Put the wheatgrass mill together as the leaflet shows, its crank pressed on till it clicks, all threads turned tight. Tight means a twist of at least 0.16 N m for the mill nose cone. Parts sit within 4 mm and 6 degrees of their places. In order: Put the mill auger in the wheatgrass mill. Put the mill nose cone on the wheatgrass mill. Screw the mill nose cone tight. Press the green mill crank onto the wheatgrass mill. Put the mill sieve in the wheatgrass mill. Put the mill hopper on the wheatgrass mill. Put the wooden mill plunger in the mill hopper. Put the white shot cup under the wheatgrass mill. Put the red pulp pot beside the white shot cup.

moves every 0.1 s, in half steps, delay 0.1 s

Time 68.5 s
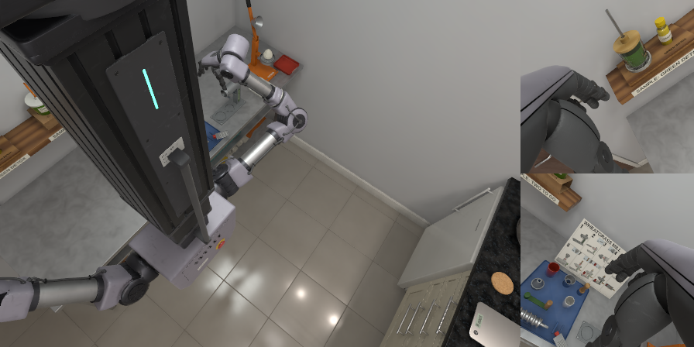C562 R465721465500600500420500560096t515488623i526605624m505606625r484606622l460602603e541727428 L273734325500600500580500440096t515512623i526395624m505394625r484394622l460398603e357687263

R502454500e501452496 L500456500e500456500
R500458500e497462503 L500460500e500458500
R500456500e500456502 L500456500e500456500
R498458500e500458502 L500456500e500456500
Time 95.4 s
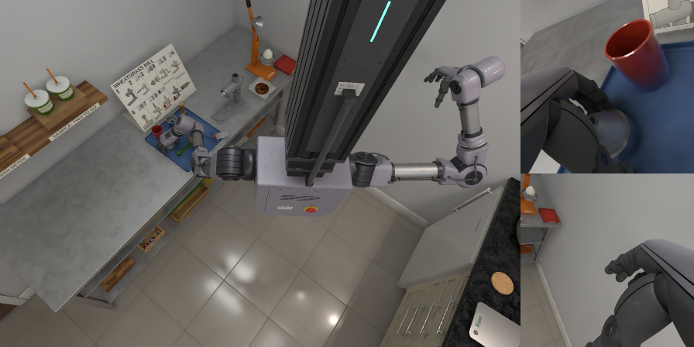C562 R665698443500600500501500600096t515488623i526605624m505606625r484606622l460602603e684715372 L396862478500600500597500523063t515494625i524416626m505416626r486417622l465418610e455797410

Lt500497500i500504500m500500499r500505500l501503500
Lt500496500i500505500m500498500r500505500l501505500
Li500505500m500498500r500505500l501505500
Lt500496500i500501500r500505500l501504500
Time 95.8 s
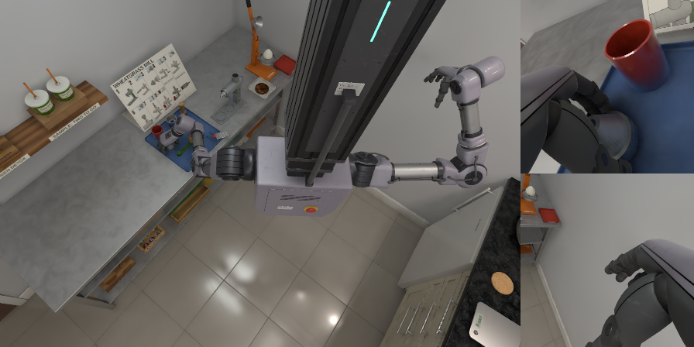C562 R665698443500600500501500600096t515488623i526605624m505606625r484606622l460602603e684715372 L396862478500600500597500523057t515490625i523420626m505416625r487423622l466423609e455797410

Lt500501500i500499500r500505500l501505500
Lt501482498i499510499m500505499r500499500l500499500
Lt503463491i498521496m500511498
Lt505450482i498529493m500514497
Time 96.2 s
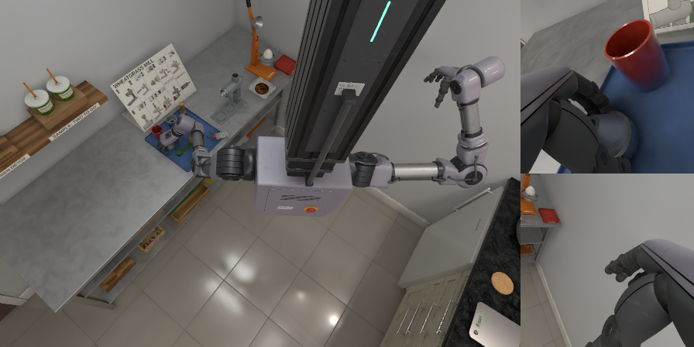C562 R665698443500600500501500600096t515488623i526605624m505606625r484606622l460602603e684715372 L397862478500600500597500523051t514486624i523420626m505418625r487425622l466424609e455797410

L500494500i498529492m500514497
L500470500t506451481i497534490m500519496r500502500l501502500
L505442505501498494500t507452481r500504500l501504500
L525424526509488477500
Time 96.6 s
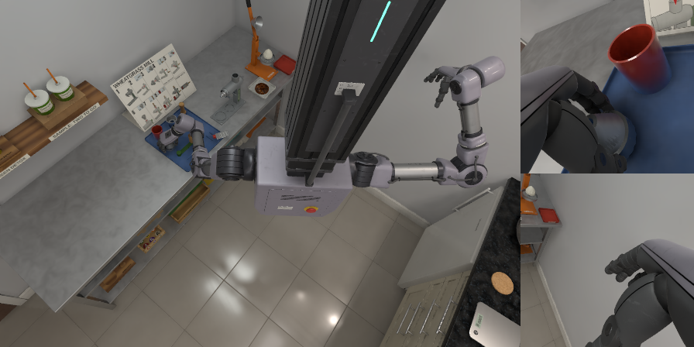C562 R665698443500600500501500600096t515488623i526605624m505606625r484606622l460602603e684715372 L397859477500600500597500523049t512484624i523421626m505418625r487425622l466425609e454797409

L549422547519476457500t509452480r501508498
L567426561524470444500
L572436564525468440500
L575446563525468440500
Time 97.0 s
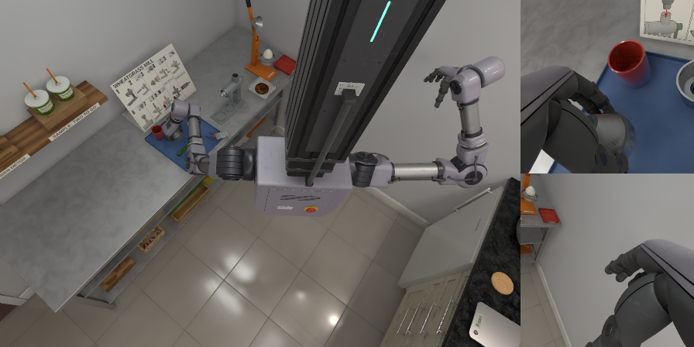C562 R665698443500600500501500600096t515488623i526605624m505606625r484606622l460602603e684715372 L410842489532593518585463538049t515484624i523421626m505418625r487427621l467427609e448792413

L578448566525468438500
L577456563525468438500
L578460566526468436500
L579468564526468436500
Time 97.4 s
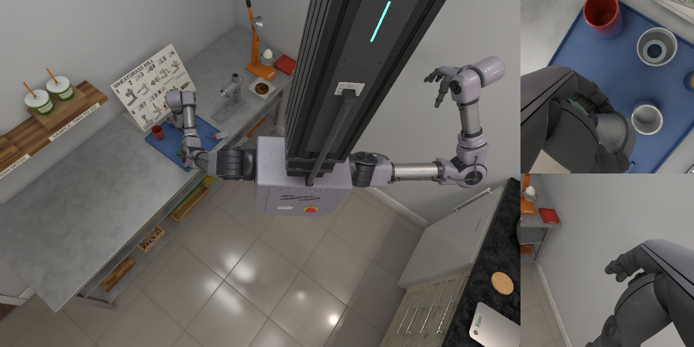C562 R665698443500600500501500600096t515488623i526605624m505606625r484606622l460602603e684715372 L427833503560568543552426543049t515484624i523421626m505418625r487427621l467427609e444787416

L580470564526466436500
L581478562525466438500
L583484563527468438500
L584490567527468440500
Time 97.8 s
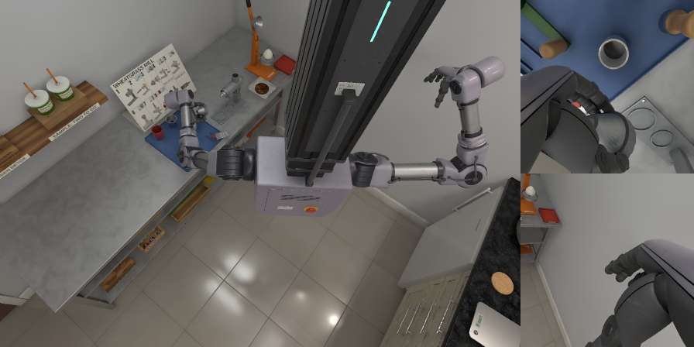C562 R665698443500600500501500600096t515488623i526605624m505606625r484606622l460602603e684715372 L444826517568529567506406535049t515484624i523421626m505418625r487427621l467428609e443787415

L582496566524470446500
L574498567517478459500
L560500562509488475500
L545496559
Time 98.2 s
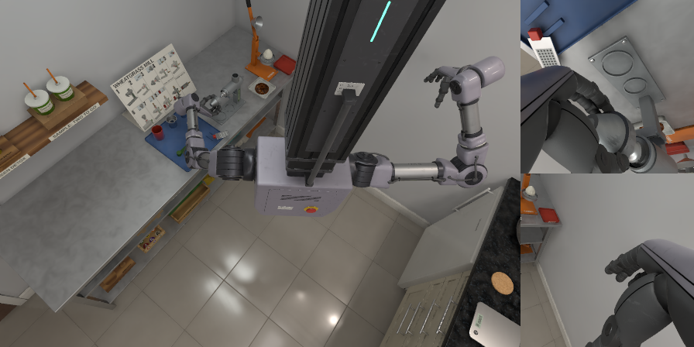C562 R665698443501600500501500600096t515488623i526605624m505606625r484606622l460602603e684715372 L458825530561501579474406522049t515484624i523421626m505418625r487427621l467427609e450789419

L535498548
L522500529
L510500510500498500500
hold
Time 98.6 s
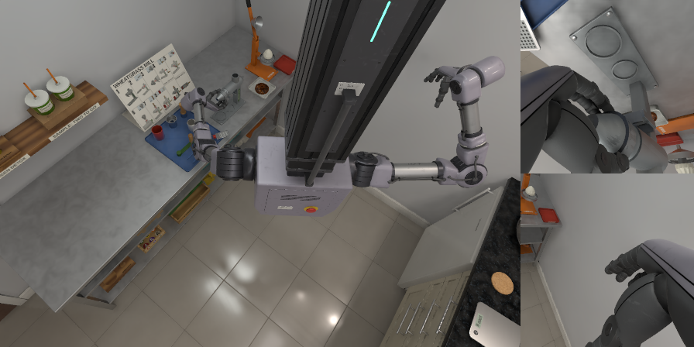C562 R665698443501600500501500600096t515488623i526605624m505606625r484606622l460602603e684715372 L463824537560500580473406521049t515484624i523421626m505418625r487427621l467428609e455787426

L500500500
hold
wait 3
L502500502
L503500507
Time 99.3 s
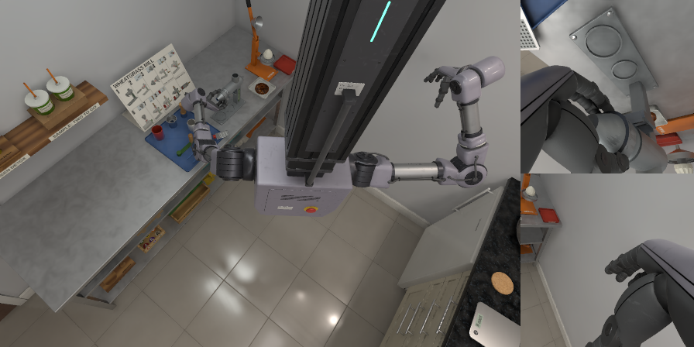C562 R665698443500600500501500600096t515488623i526605624m505606625r484606622l460602603e684715372 L463825537560500580473406521049t515484624i523421626m505418625r487427621l467427609e456787426

L506500511
L507498516
L507500514498500502500
L508498510
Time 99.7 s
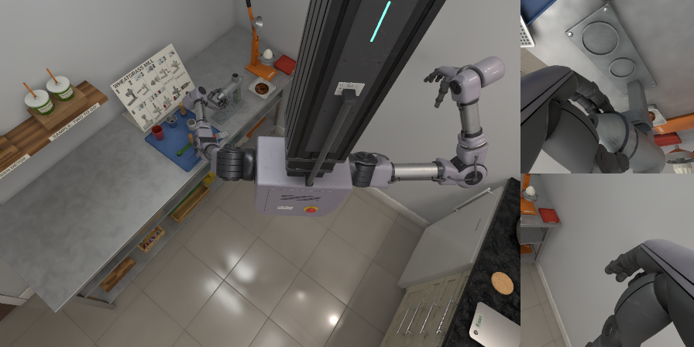C562 R665698443500600500501500600096t515488623i526605624m505606625r484606622l460602603e684715372 L464825539560501580473406521049t516484624i523421626m505418625r487428621l467427609e457786429

L507498508
L508498510t505451480m500519495r500505499
L508498510
hold
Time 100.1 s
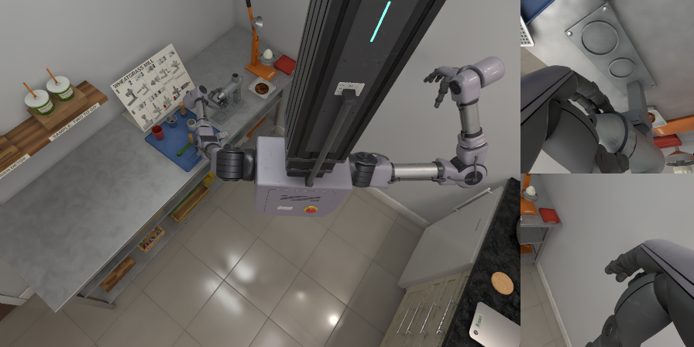C562 R665699443500600500501500600096t515488623i526605624m505606625r484606622l460602603e684715372 L464825539560502580473406522049t515484624i523421625m505419625r487427621l467427609e458785430

L507498508
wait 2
L507498508507500506500
L507498508515502517500
L507496508527502534500
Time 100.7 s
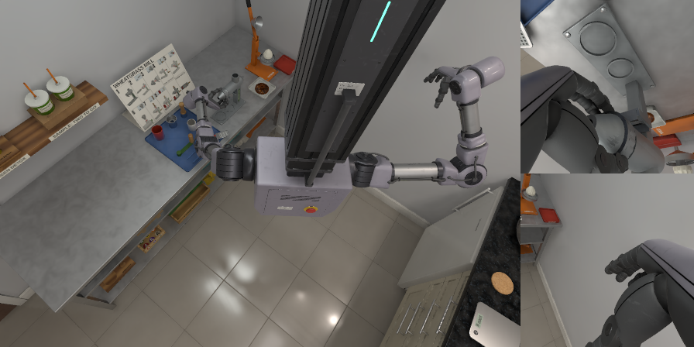C562 R665699443500600500501500600096t515488623i526605624m505606625r484606622l460602603e684715372 L464825539560501580478404518049t514485624i523422625m505419625r487427621l467427609e458787428

L507496506539500549500
L509496506548500561500
L507496504556500571500
L509496504561502578500
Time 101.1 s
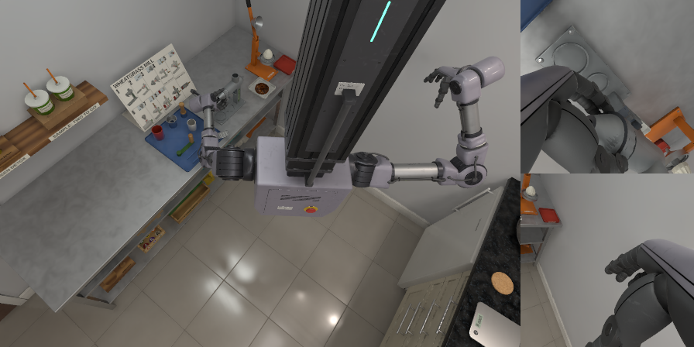C562 R665699443500600500501500600096t515488623i526605624m505606625r484606622l460602603e684715372 L464824539560501580518402488049t514485624i523422625m505419625r487427621l467427609e464796418

L509496504563502581500
L510498502559502578500
L510498502558500574500
L510498502552500564500
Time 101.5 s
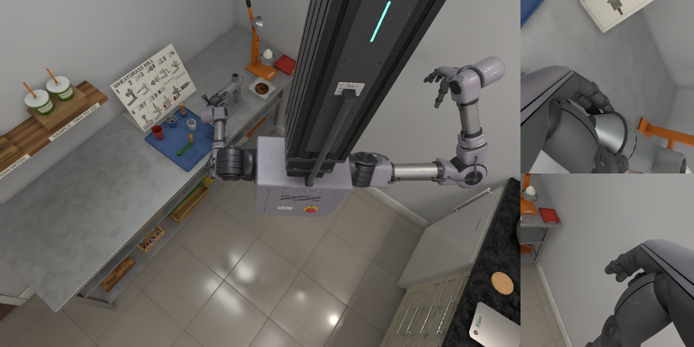C562 R665698443500600500501500600096t515488623i526605624m505606625r484606622l460602603e684715372 L465824539561502580560433456049t515485624i523422625m505419625r487428621l467427609e471802411

L510500502539500547500
L507500504524500530500
hold
L507500504503502505500
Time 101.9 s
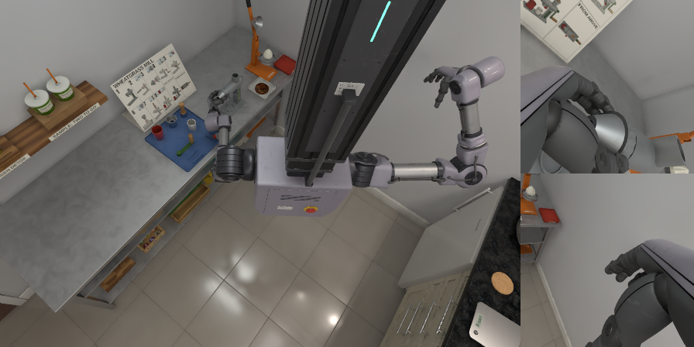C562 R665698443500600500501500600096t515488623i526605624m505606625r484606622l460602603e684715372 L465824539560501580575465444049t515485624i523422625m505419625r487428621l467427609e476804408

hold
hold
hold
L502500500500500500500
hold
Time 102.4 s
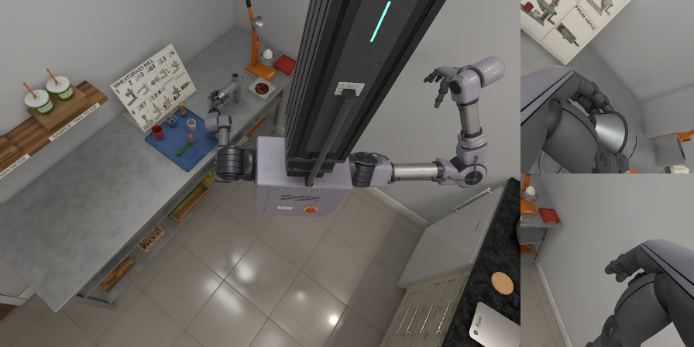C562 R665698443500600500501500600096t515488623i526605624m505606625r484606622l460602603e684715372 L465824539560501580576466444049t515485624i523422625m505419625r487428621l467427609e476804408

hold
hold
L500500500500500500500
hold
hold
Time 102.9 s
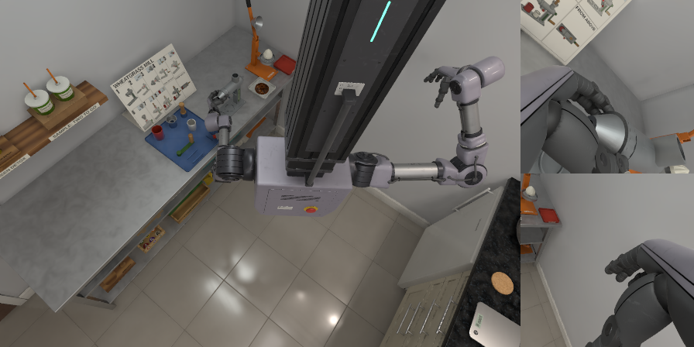C562 R665698443500600500501500600096t515488623i526605624m505606625r484606622l460602603e684715372 L465824539560501580576466444049t515485624i523422625m505419625r487428621l467427609e476804408

hold
L502500500t505463489i498523495m500513497r500503500
L503500503t501489499i500507500m500504500r500501500
L505500503500502500500t500501500i500499500m500499500r500499500
L505500503l500499500
Lr500499500l500498500
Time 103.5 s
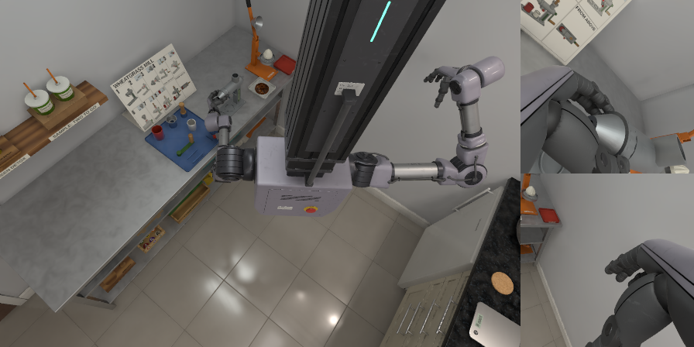C562 R665698443500600500501500600096t515488623i526605624m505606625r484606622l460602603e684715372 L465824539560501580576466444053t515487624i524420626m505417625r487427622l467427609e476804408

Lt500500499i500500499m500499500r500499500
Lt500503500i500498500m500497500r500496500l499496500
Lt500506500i501494500m500493500r499490500l498491500
Lt500509500i501490500m500491500r499488500l497488500
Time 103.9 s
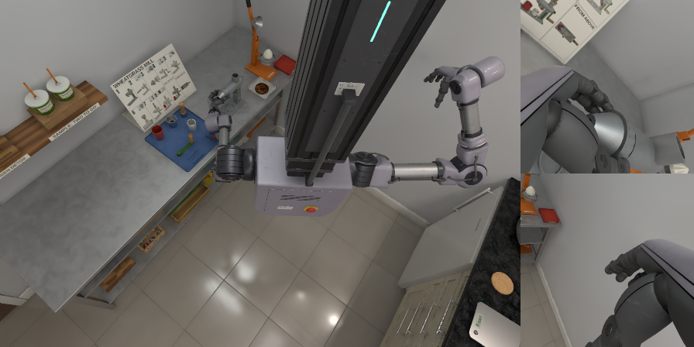C562 R665698443500600500501500600096t515488623i526605624m505606625r484606622l460602603e684715372 L466824539560501580575466443060t515490624i524416625m505413625r486421622l465422610e476804409

Li501491500m500491500r499489500l498490500
Li500496500m500496500
Lt500501500i500501500
Lm500502500l500499500
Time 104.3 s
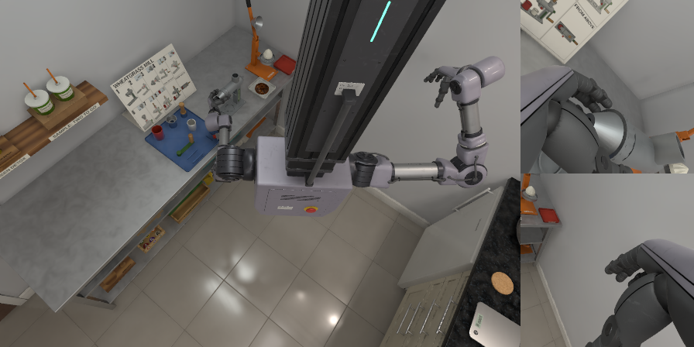C562 R665698443500600500501500600096t515488623i526605624m505606625r484606622l460602603e684715372 L466824539560501580575466443074t515497624i525409625m505406625r485411622l463411609e476804409

Lt500499500i500502500m500503500
L499502504m500503500
L495510515500500498500m500503500
L491518525501500496500
L490534520497500493500
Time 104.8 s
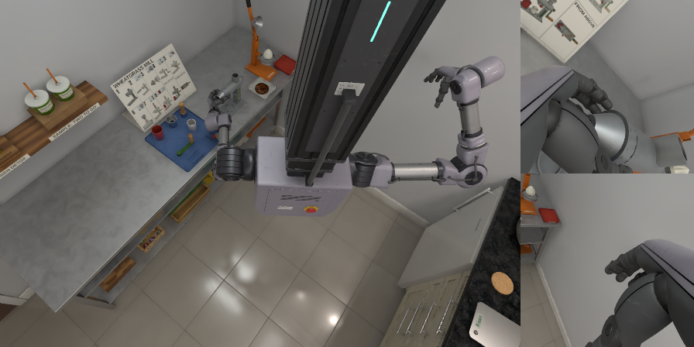C562 R665698443500600500501500600096t515488623i526605624m505606625r484606622l460602603e684715372 L465826542560500580575465443072t515497624i524410625m505410625r485411622l463411609e475802412

L492544510494500491500t500499501
L488548510492500490500t500495501
L480540516492500490500t501492501
L473530521490500490500t502490501
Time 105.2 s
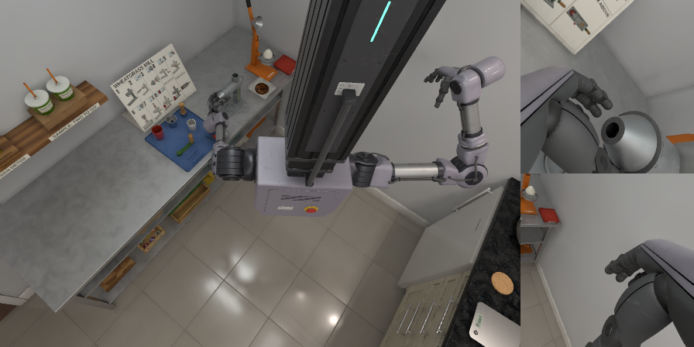C562 R665698443501600500501500600096t515488623i526605624m505606625r484606622l460602603e684715372 L464835544561499579572458445077t512502624i524410625m505410625r485411622l463411609e472799417

L466520525490498490500t504489501
L464504527490500488500t505490501
L463490529490500488500t507492501
L468478526490500488500t508497500
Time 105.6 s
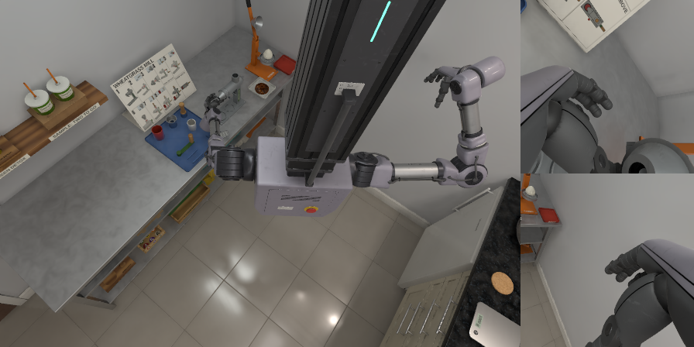C562 R665698443500600500501500600096t515488623i526605624m505606625r484606622l460602603e684715372 L457837548560499580569449448062t511487624i524410625m505410625r485411622l463411609e468793424

L479470522490500488500t508504500
L491468512490500488500t506508500
L501464504490500488500t503511500
L513466495490500488500t501512500
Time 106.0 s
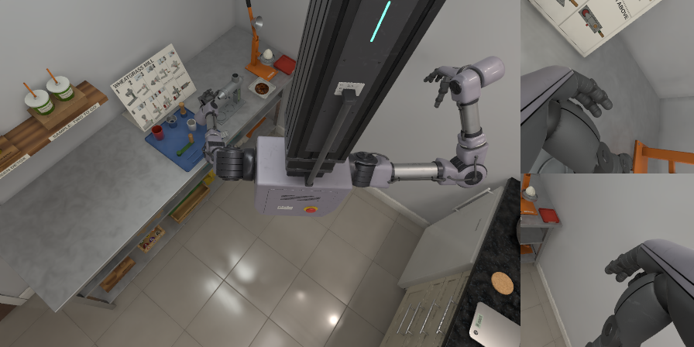C562 R665698443500600500501500600096t515488623i526605624m505606625r484606622l460602603e684715372 L454831550560499580564441451061t520487625i524410625m505410625r485411622l463411609e467792425

L523470487490500488500t498512500
L531482478490500490500t496511499
L534490473490498490500t495509499
L537504471492498490500t494506499
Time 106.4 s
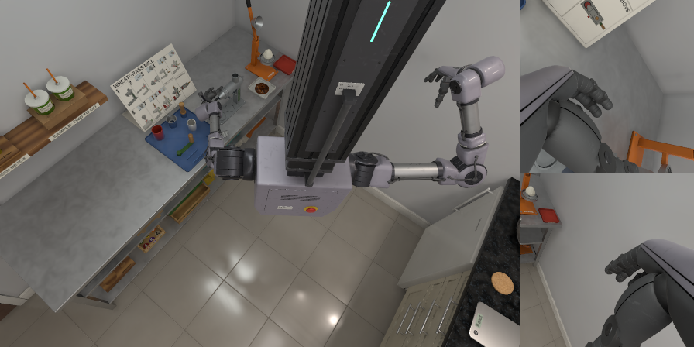C562 R665698443500600500501500600096t515488623i526605624m505606625r484606622l460602603e684715372 L459825547560500580559433455073t521499624i524410625m505410625r485411622l463411609e469797419

L539516469492500488500t493503499
L535530471492502488500t493499500
L530540476490500488500t493496500
L520548482490500490500t495494500
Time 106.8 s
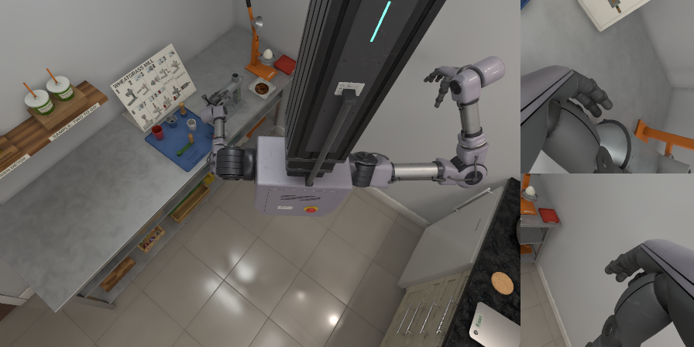C562 R665698443500600500501500600096t515488623i526605624m505606625r484606622l460602603e684715372 L466829542560499580553426459079t515505624i524410625m505410625r485411622l463411609e472800415

L508550490490500490500t497491500
L494548501492500490500t500490501
L484540509492500490500t502491501
L476530515492500490500t505492501
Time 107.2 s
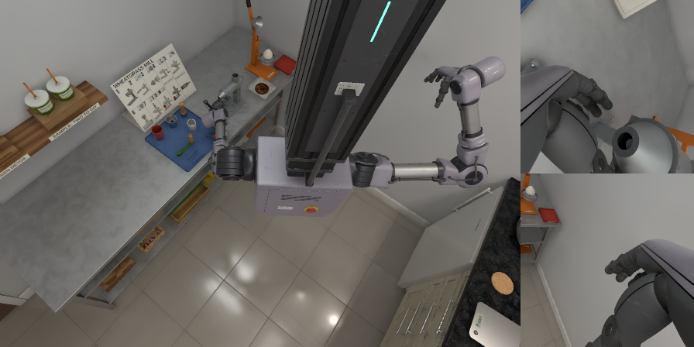C562 R665698443501600500501500600096t515488623i526605624m505606625r484606622l460602603e684715372 L466839542560499580547420464073t508498624i524410625m505410625r485411622l463411609e472799417

L470522518490500488500t507493501
L466506524490500488500t507496501
L466492524490500488500t508500500
L471478522490500488500t507503500
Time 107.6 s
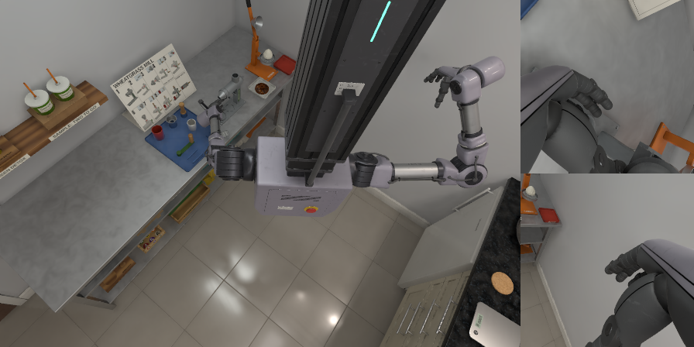C562 R665698443500600500501500600096t515488623i526605624m505606625r484606622l460602603e684715372 L460841546560499580541414469060t513486624i524410625m505410625r485411622l463411609e468793425

L480470518490500488500t506508500
L490466510490500490500t504512500
L502464502490500490500t501513500
L512464492490502490500t498513499
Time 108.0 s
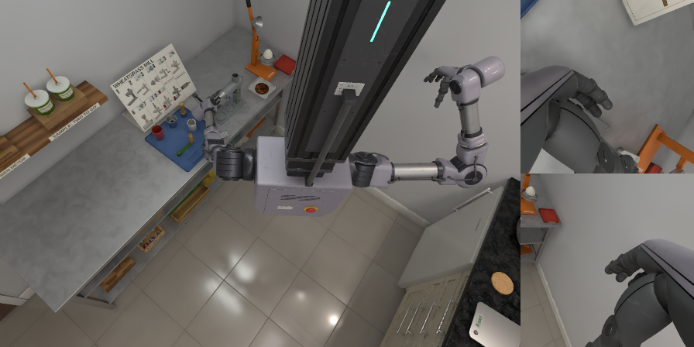C562 R665698443500600500501500600096t515488623i526605624m505606625r484606622l460602603e684715372 L457835548560499580534409474065t521490625i524410625m505410625r485411622l463411609e465790428

L522468484490502488500t495511499
L530478476490500488500t494508499
L534488473492500490500t493505499
L539500469492500490500t493501500
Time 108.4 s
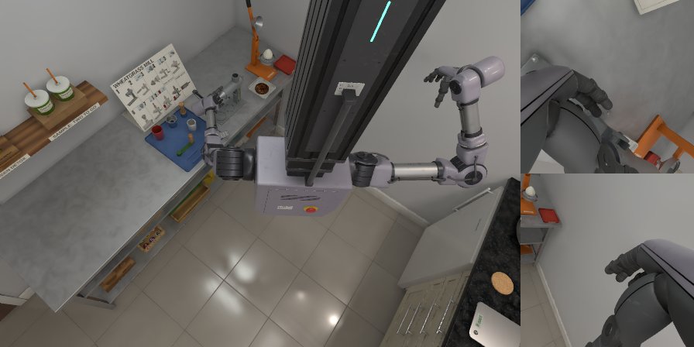C562 R665698443500600500501500600096t515488623i526605624m505606625r484606622l460602603e684715372 L461829545560500580527406480076t519502624i524410625m505410625r485411622l463411609e465793424

L539510469492500490500t494498500
L535524471492500488500t495495500
L530534476492502488500t496493500
L520544482492502490500t498492501
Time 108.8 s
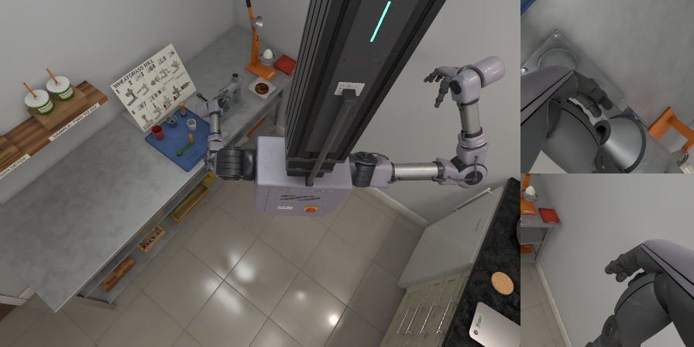C562 R665698443500600500501500600096t515488623i526605624m505606625r484606622l460602603e684715372 L470831539560499580518403485077t511503623i524410625m505410625r485411622l463411609e468798418

L510548490492500490500t501491501
L498546500490500488500t504491501
L488540508490500488500t506491501
L477530513490500490500t507493501
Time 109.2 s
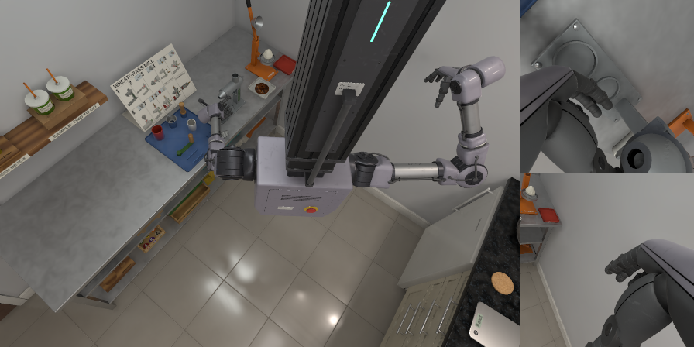C562 R665698443501600500501500600096t515488623i526605624m505606625r484606622l460602603e684715372 L471839538560499580511401491071t509496624i524410625m505410625r485411622l463411609e469797419

L471520520492500490500t507497501
L466506524492500488500t507500500
L468492524490500488500t506504500
L473480523490500490500t505507500
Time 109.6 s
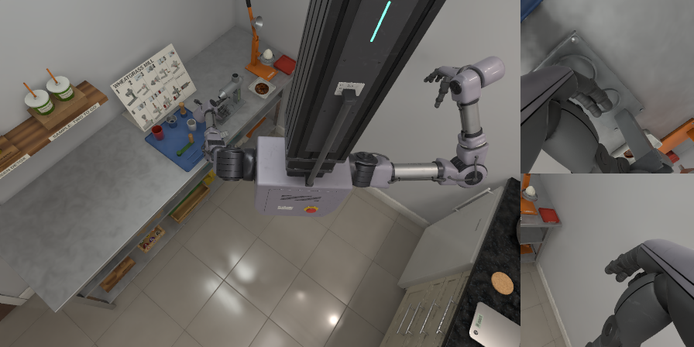C562 R665698443500600500501500600096t515488623i526605624m505606625r484606622l460602603e684715372 L466843541560499580503400496061t515487624i524410625m505410625r485411622l463411609e466790427

L477470520492500490500t502510500
L487460512492500490500t500512500
L499458504490500490500t497514499
L511456496490500490500t495516499
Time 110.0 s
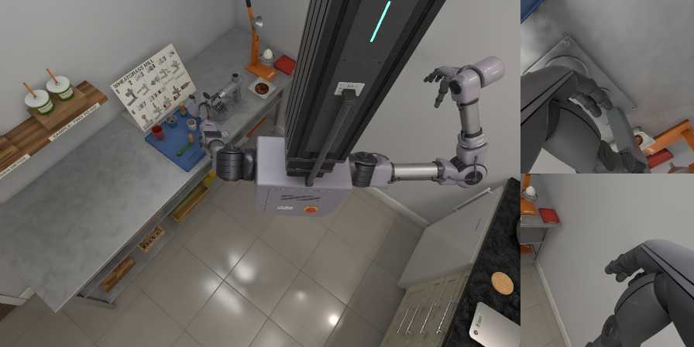C562 R665698443500600500501500600096t515488623i526605624m505606625r484606622l460602603e684715372 L462836544560500580495400504063t523488625i524411625m505410625r485411622l463411609e462783433

L521462488492500488500t492516498
L531466480492502488500t491512498
L530472476492502490500t492505499
L515472485t494499500
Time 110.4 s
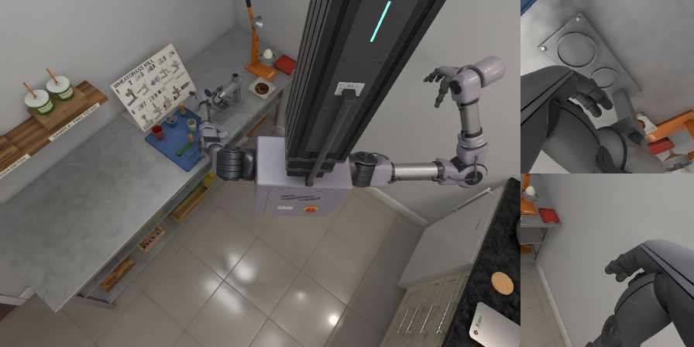C562 R665698443500600500501500600096t515488623i526605624m505606625r484606622l460602603e684715372 L466829542560500580487401509079t515504623i524411625m505410625r485410622l463411609e461787429

L499474496t499494501
L493482503t502492501
Lt503494501
hold
